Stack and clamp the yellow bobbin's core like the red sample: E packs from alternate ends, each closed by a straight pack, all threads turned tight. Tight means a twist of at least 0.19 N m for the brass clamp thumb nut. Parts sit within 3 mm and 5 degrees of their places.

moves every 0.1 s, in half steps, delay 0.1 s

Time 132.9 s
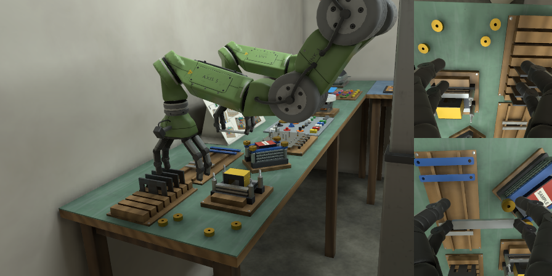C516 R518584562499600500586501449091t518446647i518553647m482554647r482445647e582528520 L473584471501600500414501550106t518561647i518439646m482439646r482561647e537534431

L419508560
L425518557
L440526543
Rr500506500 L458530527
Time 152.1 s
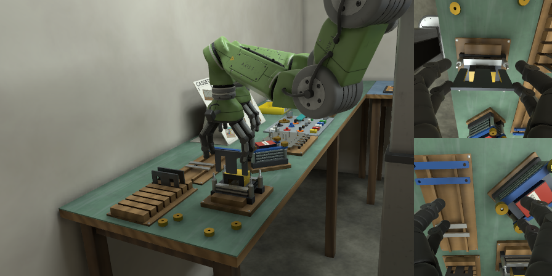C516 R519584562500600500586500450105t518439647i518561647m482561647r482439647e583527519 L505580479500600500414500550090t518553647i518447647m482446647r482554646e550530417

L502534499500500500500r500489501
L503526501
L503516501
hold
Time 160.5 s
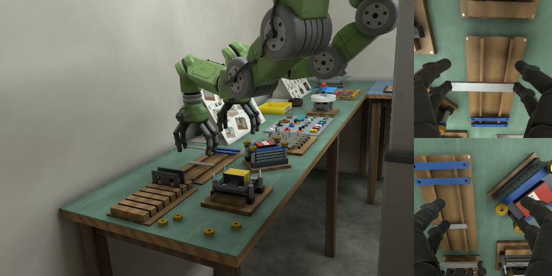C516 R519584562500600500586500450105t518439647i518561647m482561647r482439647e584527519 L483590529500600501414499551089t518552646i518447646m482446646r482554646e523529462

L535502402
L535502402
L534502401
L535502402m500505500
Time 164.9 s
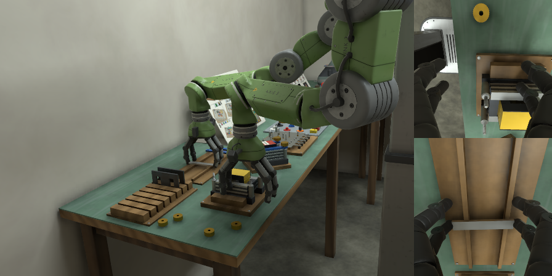C516 R487611557500600500588500452079t518452647i518547647m482553647r482446647e557530528 L516601467500600500414500550106t518561646i518440647m482439647r482561646e559532403

R495496503t500487500i500509499m500499500r500502500 L483486475
R495484503t500484499i500512499 L468462463e532496511
R495466503t500483499i500513499m500499500 L455438460500500500500e532498525
R500440500t500495499i500507499r500504499e502496499 L437436477e506502548
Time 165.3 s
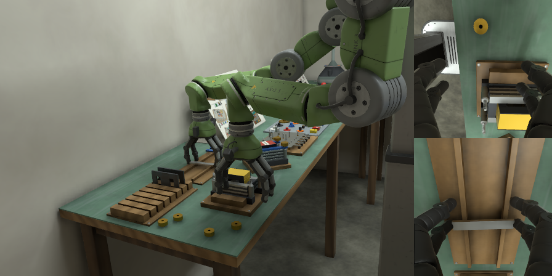C516 R487609556500600500588500452081t518451647i518548647m482554646r482445647e557530528 L513597462500600500414500551106t518561646i518440647m482439647r482561646e563531404

R506418499t500501500i500499500m500497500r500505500 L422446498
R527418502t500504500m500496500 L410464514
R549428508500502500500m500495500r500505500 L406482526
R572450511 L409490543
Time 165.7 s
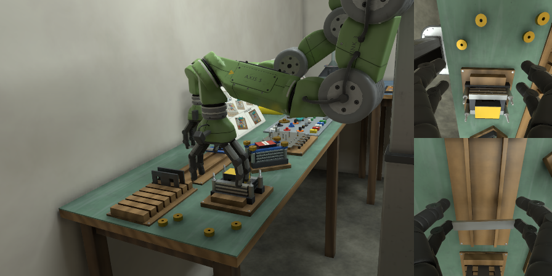C516 R489594557499600501588501453090t518447646i518553646m482555646r482446646e561529526 L496586461501600501414500550106t518561646i518440647m482439647r482561646e559532417

R586472511499502498500t500499500i500501500m500496500r500504500 L418492558
R594482513499504498500t500498500m500496501r500504501 L432496573
R592482513 L444500585
R579486511 L450500591
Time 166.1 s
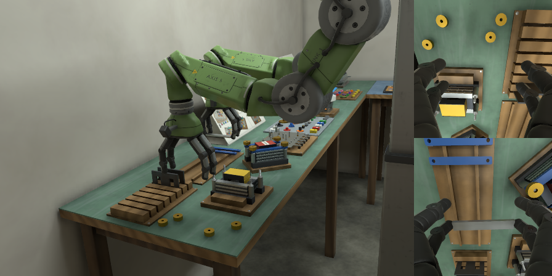C516 R506586560499600500587501451090t518447646i518553646m482555646r482446646e575530523 L477584473501600500414501550106t518561646i518440647m482439647r482561646e540534430

R562490507m500495501 L450502591
R535494504e518482491 L446510589e462496534
L445518580e437490561
R502500499 L449526559
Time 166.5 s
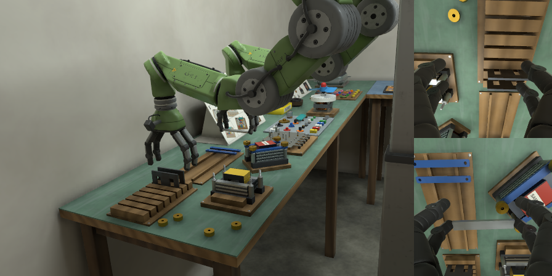C516 R519584562499600500587501450091t518446646i518553646m482555647r482446646e584528519 L465585492500600500414500550106t518561646i518440647m482439647r482561646e524532443

Rm500495500r500505501 L458532535
L479522515
Rm500494500
hold
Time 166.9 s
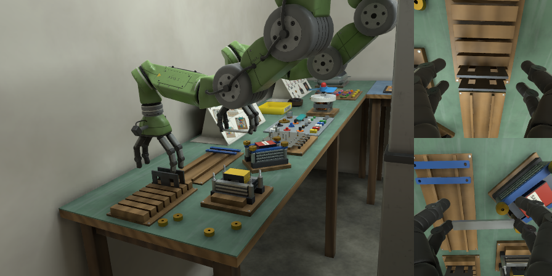C516 R519584562500600500587500450091t518446646i518553646m482554647r482445647e584528519 L456591502501600499414501550106t518561646i518440647m482439647r482561646e515530452

hold
hold
Rr500506500
hold
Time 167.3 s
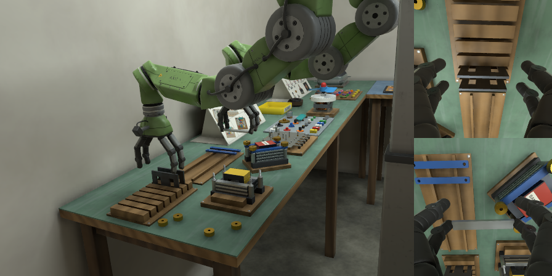C516 R520584562500600500587500450091t518446646i518553646m482554647r482445647e584528519 L456591501500600500414500550106t518561646i518440647m482439647r482561646e515530451

Rr500507500 L500502500
hold
hold
hold
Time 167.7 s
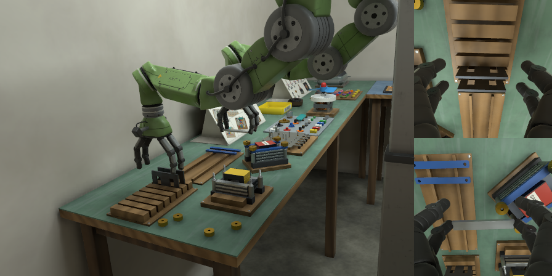C516 R519584562500600500587500450091t518446646i518553646m482554646r482446647e584528519 L456592502500600500414500550106t518561646i518440647m482439647r482561646e515530451

Rm500494501
R500500500 L501508497
L502524496
L502532496
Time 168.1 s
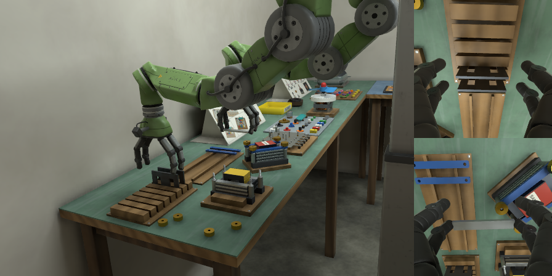C516 R519584562500600500587500450091t518446646i518553646m482555647r482446646e584528519 L456592501500600500414500550106t518561646i518440647m482439647r482561646e515530451

L502530496
Rm500493500 L501520497t500494500i500505500m500506500r500494500
L502512499m500511500
Li500505500m500505500r500494500
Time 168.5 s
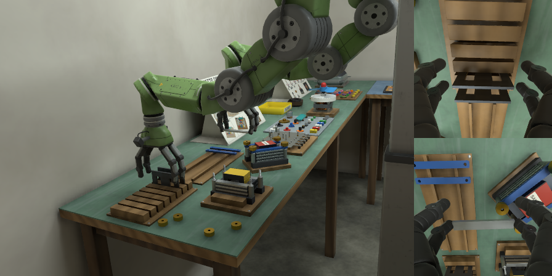C516 R519584562500600500587500450091t518446646i518553646m482555647r482446646e584528519 L456599501501600500414501551104t518560646i518440647m482440647r482560646e515532451

L502500499i500505500m500505500r500494500
Rr500507501 Lt500499500i500505500m500499500r500499500
Rm500493501 Lt500498500
Lt500497500
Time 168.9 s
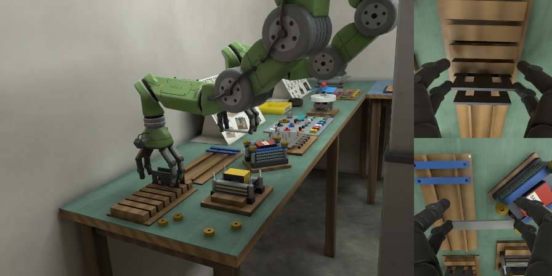C516 R519584562500600500587500450091t518446646i518553646m482554646r482446646e584528519 L456599501500600500414500550092t518555646i518447646m482445646r482555646e515532451

Lt500496500m500501500
Lt500494501i500511500m500511501r500488501
Lt500484500i500527498m500528499r500472499
Lt500474498i500540493m500543494r500457494
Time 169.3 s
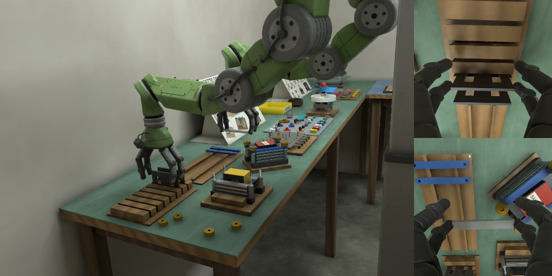C516 R519584562500600500587500450091t518446646i518553646m482554647r482446647e584528519 L456599501500600500414500550084t518551646i518450646m482446647r482555646e515532451

Rm500492500 Lt500479498i500531494m500541495
Lt500513500i500478502m500503500r500497500
Lm500503500r500497500
Lm500504500r500496500
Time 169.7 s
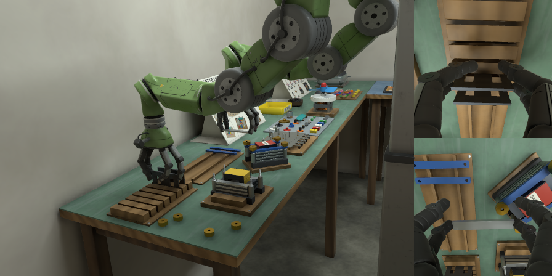C516 R519584562500600500587500450091t518446646i518553646m482554647r482446647e584528519 L456599501500600500414500550034t518531646i518481643m482447647r482553646e515532451

Rr500508500 Lm500506500r500494501
L502494499
L502484499m500507500r500493501
L502464499m500508500r500492500
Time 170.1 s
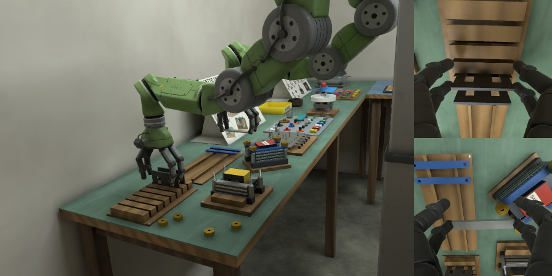C516 R519584562500600500587500450091t518446646i518553646m482554646r482446647e584528519 L456599501500600500414500550083t518550646i518451647m482446646r482555646e515532451

L502444499r500491500
L503434498m500509500r500490500
L505430497r500490500
Rr500508500 L522438494500476500500m500510500r500489500
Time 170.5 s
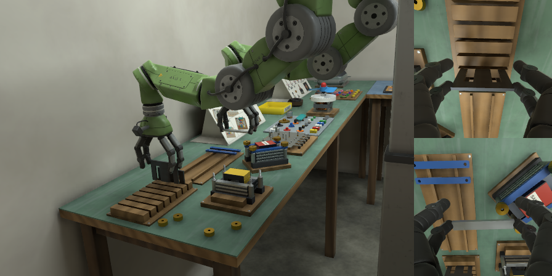C516 R519584562500600500587500450091t518446646i518553646m482554646r482446646e584528519 L456589501500600500414500550084t518550646i518450647m482446646r482554646e516530451

L551454488500434500500m500511500
L573472486499406498500t500503500i500497500m500508501r500491501
Rm500492501r500509501 L582486486501398497500
L586496488502396499500i500497500m500509501
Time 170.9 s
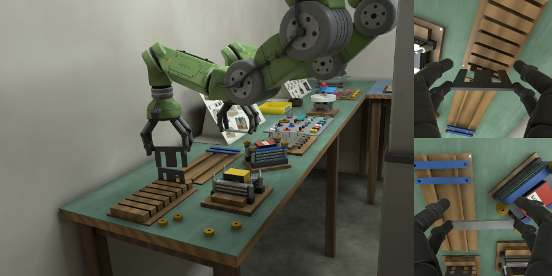C516 R519584562500600500587500450091t518446646i518553646m482554646r482446646e583528519 L466579499499600500401499511085t518551646i518450647m482446646r482554646e522527447

L585500491499396498500
L583500494499396498500
L581500498501396497500e537492468
L577500500502398499500m500510501
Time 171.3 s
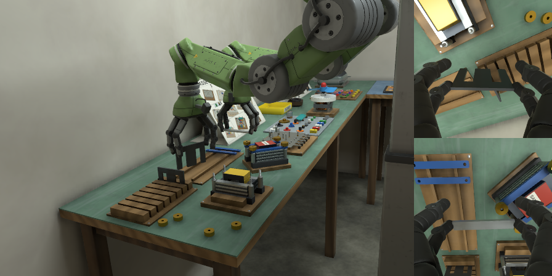C516 R519584562500600500587500450091t518446646i518553646m482554647r482446647e583528519 L484578497499600500422499437090t518553646i518447647m482446646r482554647e534525438

L575500501500396500500
L575500501501396497500
L571500502501398497500
L567498502500396500500
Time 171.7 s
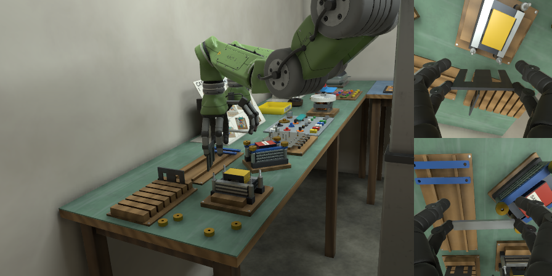C516 R519584562500600500587500450091t518446646i518553646m482554647r482446647e583528519 L501578498499600500490500401090t518553646i518447647m482446647r482554647e540522432

Rm500491500 L564498501500396500500
L555500502502398499500e507494484
L540500501502396499500m500510500r500490500e504504491
Rm500491501r500508501e500500500 L526498501502420499500e502510496
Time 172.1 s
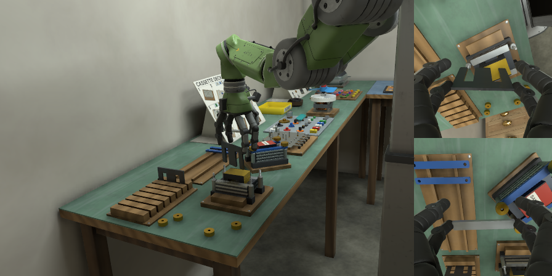C516 R519584562500600500587500450091t518446646i518553646m482554646r482446647e583528519 L514578499499600499563500422090t518553646i518447647m482446647r482554647e543519427

L512498500500462500500m500511500
hold
hold
hold
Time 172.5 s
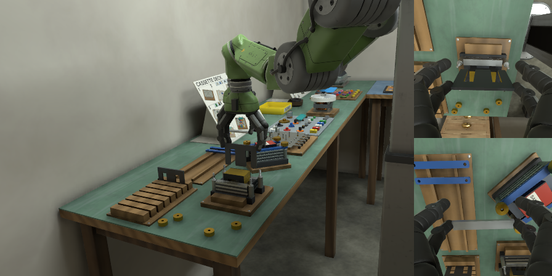C516 R519584562500600500587500450091t518446646i518553646m482554647r482446647e583528519 L517578499499600499587500450090t518553646i518447647m482447646r482554646e543520427

Lr500489501
Rr500509500 L502504499
L503516501502500499500m500511501
L503526501
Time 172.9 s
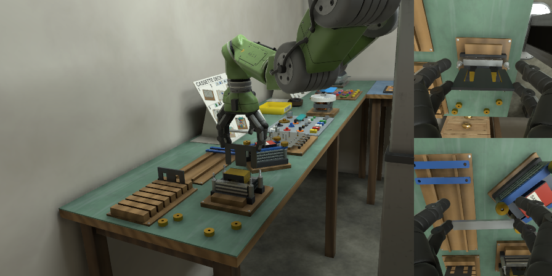C516 R519584562500600500587500450091t518446646i518553646m482554647r482446647e583528519 L517579499499600499586500450090t518553646i518447647m482447646r482554647e543520427

Rm500491500 L502530499r500488500
L502526499
L501520497
L501510497
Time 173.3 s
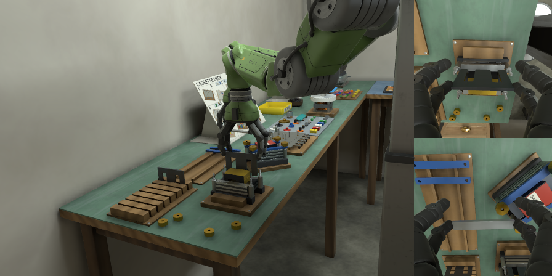C516 R519584562500600500587500450091t518446646i518553646m482554647r482446646e583528519 L517585500500600500587500450090t518553646i518447647m482446647r482554647e543522427

L502504496
L504502500m500511500
Rr500509500 L507502508
L511504514
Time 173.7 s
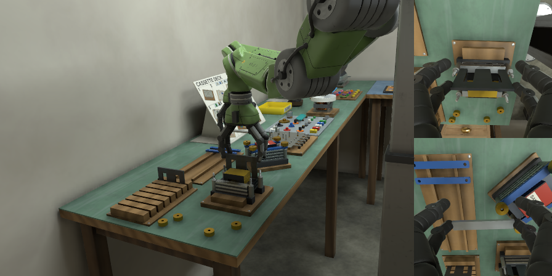C516 R519584562500600500587500450091t518446646i518553646m482554647r482446646e583528519 L518587500500600500586500450090t518553646i518447647m482446647r482553646e543523427

L514506520r500488501
Rr500510501 L516510523
L518516526m500512501
L517522525
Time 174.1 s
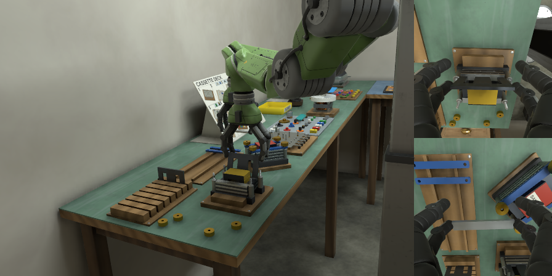C516 R519584562500600500587500450091t518446646i518553646m482554646r482446646e583528519 L520588504500600500586500450090t518553646i518447647m482446646r482554646e542523430

L516526523
L514528520
L511530514
L509530511m500513500
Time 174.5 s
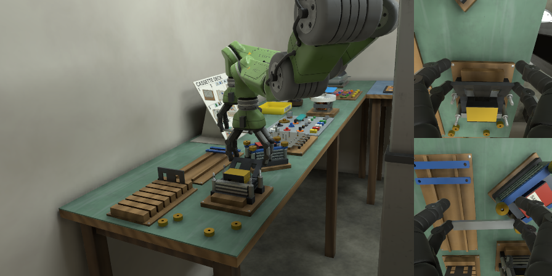C516 R519584562500600500587500450091t518446646i518553646m482554646r482446647e583528519 L523594510500600500586500450090t518553646i518447647m482446647r482554647e541525435

L506528506
L499520494
L489506478
L484498470
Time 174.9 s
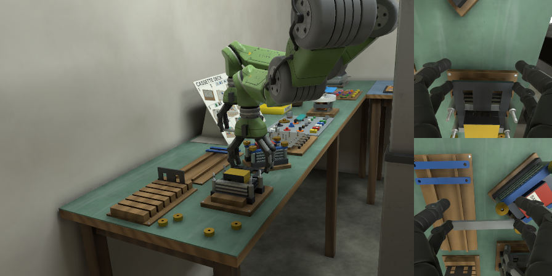C516 R519584562500600500587500450091t518446646i518553646m482554646r482446647e583528519 L524600511500600500586500450090t518553646i518447647m482447646r482554647e541527436

Rm500491501 L482498466
L485498472
R501498497 L492498484
L498500492t500506500i500494499m500506501r500493501
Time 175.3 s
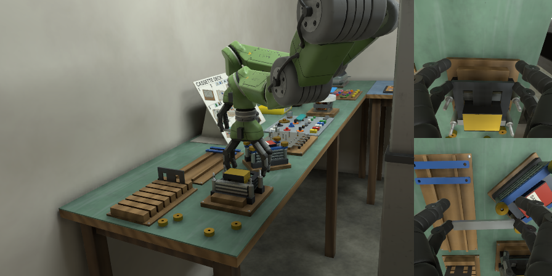C516 R519584562500600500587500450091t518446646i518553646m482554647r482446647e583528519 L521600505500600500586500450090t518553646i518447647m482447646r482554647e542527431

L500500496t500508500i500492500m500503502r500497502
Lm500502502r500498502
Lm500501502r500499502
Rm500490500 Lm500500501r500499501
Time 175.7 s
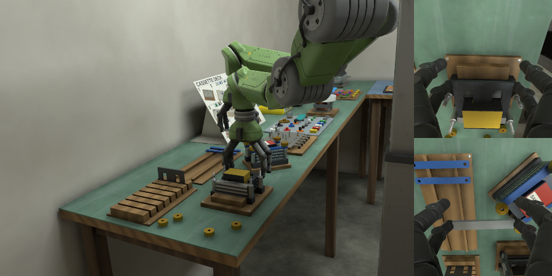C516 R519584562500600500587500450091t518446646i518553646m482554647r482446647e583528519 L520600504500600500586500450104t518560647i518440647m482446648r482555648e542527431

Lm500499500r500501500
Lm500498500
Lm500497499r500502499
Lm500496499r500504499
Rm500490501 Lm500496499r500504499
Lm500497499r500504499
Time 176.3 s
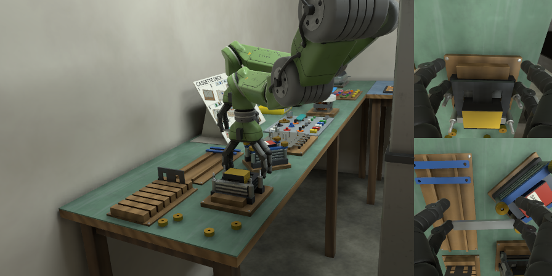C516 R519584562500600500587500450091t518446646i518553646m482554646r482446647e583528519 L520600504500600500586500450106t518561647i518439647m482442648r482558648e542527430

L502496496
hold
hold
hold
L501488502
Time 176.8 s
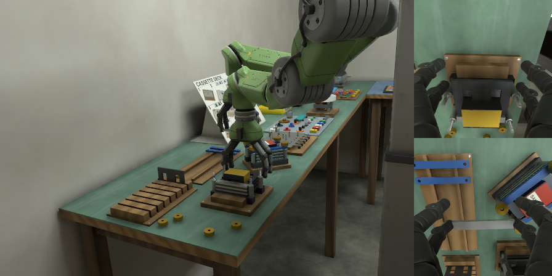C516 R519584562500600500587500450091t518446646i518553646m482554647r482446647e583528519 L520600504500600500586500450106t518561647i518439647m482439647r482561647e542527430

L502472503
L502456503
L496446505
L479452503
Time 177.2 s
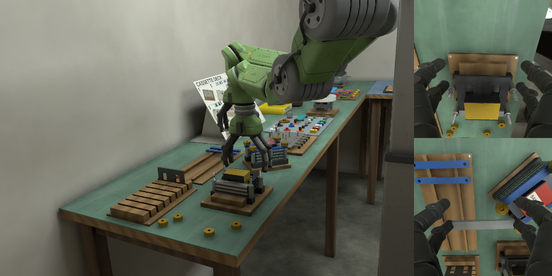C516 R519584562500600500587500450091t518446646i518553646m482554647r482446647e583528519 L520594504500600500586500450106t518561647i518439647m482439647r482561647e542525430

L461464505500508500500
L453480503500544500500
R501498495m500489500 L451492499500582500500
R502500473 L449498496500600500500
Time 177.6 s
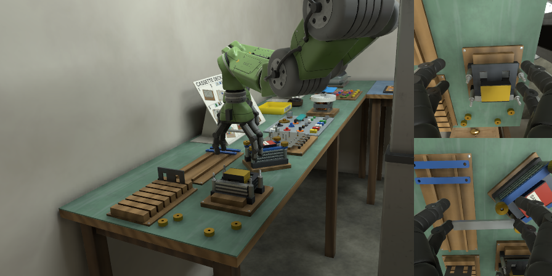C516 R519584562500600500587500450091t518446646i518553646m482554647r482446647e583528519 L513586505500600501578500438106t518561647i518439647m482439647r482561647e541523433

R502500450 L445498493498602501500
R504502430 L444496492499602503500
R504502418 L441496491501604502500
R504504414 L437496491500604500500
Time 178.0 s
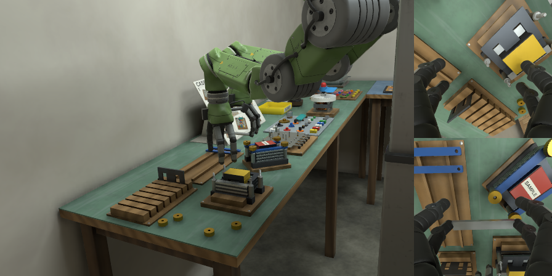C516 R519585552500600501587501450091t518446646i518553646m482553646r482446647e587529516 L500586505500600500513500401106t518561647i518439647m482439647r482561647e538526437

R502504415 L435498492500604500500
R503504416m500490501 L432498496500602500500
R503504416 L428498497501604502500
R503502416 L427498499501604502500
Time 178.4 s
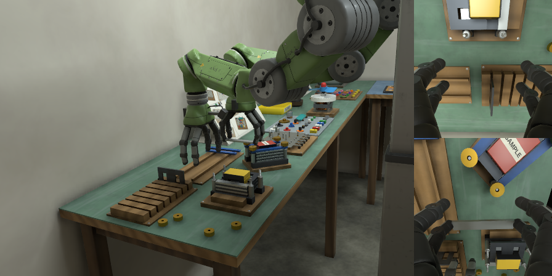C516 R520586534500600501587501450091t518446646i518553646m482553646r482446647e594530512 L486586503501600500439501420106t518561647i518439647m482439647r482561647e532528442

R504504414 L427500502501604502500
R504508414 L431510509501604502500
R501512420 L437522515501602502500
R499518433 L447524520501602502500
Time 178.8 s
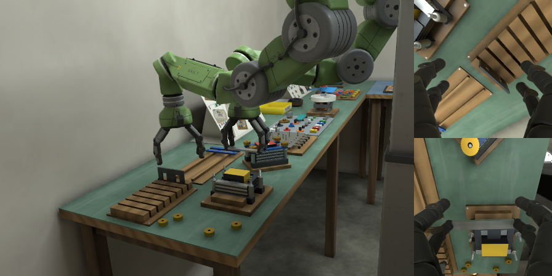C516 R521587515500600501587501450091t518446646i518553646m482554647r482446647e598531513 L469587504501600500401501487106t518561647i518439647m482439647r482561647e522529449

R498518450 L459522518501596502500
R500510472e494496501 L479514512502560503500
Rr500511500 L496504505502522503500
hold
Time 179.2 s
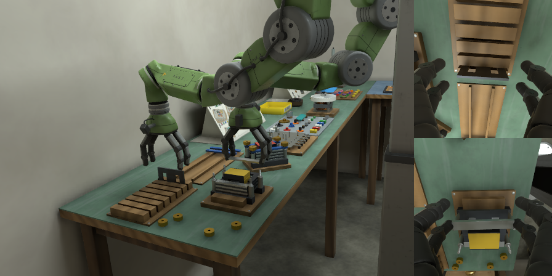C516 R520590504500600501587500450091t518446646i518553646m482554647r482446647e597532513 L460591508501600500413501549106t518561647i518439647m482439647r482561647e515529454

hold
hold
L502498499
R500500500
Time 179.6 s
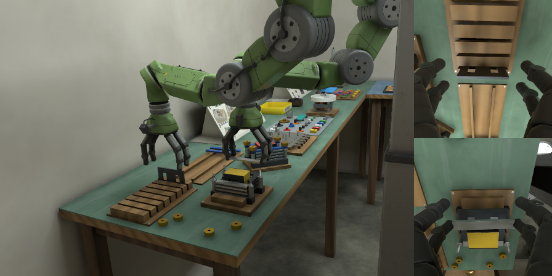C516 R521590504500600500587500450091t518446646i518553646m482554647r482446646e597532513 L460591508500600500414500551106t518561647i518439647m482439647r482561647e515529454

R500508500
R499522498500502500500
R501530497
R502530499m500489500
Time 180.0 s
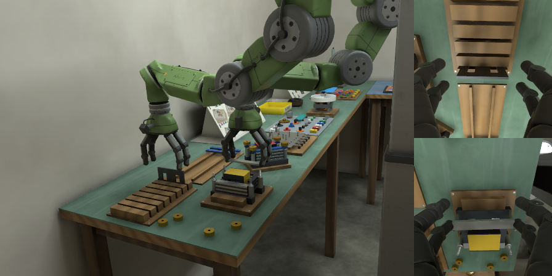C516 R520593504500600500586500450091t518446646i518553646m482554647r482446646e597533513 L460591508500600500414500551106t518561647i518439647m482439647r482561647e516529454

R502522499500500500500t500495500i500506500m500495501r500504501
R502514499t500493500i500508500m500498501r500501501
R502508499m500500501r500500501
Rm500501501r500499501
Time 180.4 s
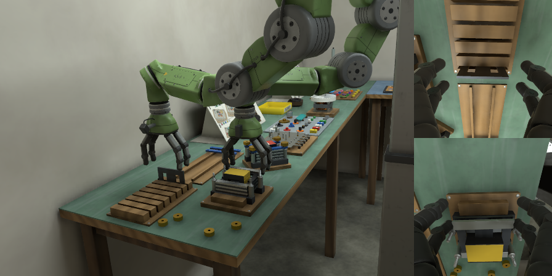C516 R520598504500600500586500449099t518442646i518558647m482554647r482445647e597534513 L460591508500600500414500551106t518561647i518439647m482439647r482561647e516529454

R502500499m500502500r500498501
Rm500502500r500497501
Rm500504499r500496499
Rm500504499r500496499
Rm500504499
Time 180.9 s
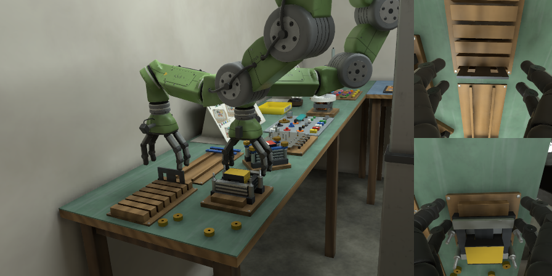C516 R520599504500600500586500449105t518439646i518561647m482557647r482442648e597534513 L460591508500600500414500551106t518561647i518439647m482439647r482561647e516529454

hold
hold
R503498498
hold
hold
